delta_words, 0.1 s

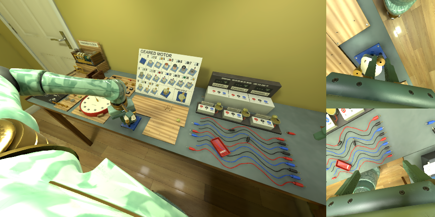R 527 300 129, 0 100 0, 87 0 -49, 110. L -190 474 336, 0 100 -1, -88 0 -48, 20. Base. Camera 533, 0 74 67, 100 0 0

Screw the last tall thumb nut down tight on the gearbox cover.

R right 0 L right 0 cw 5 close 20 B500500500
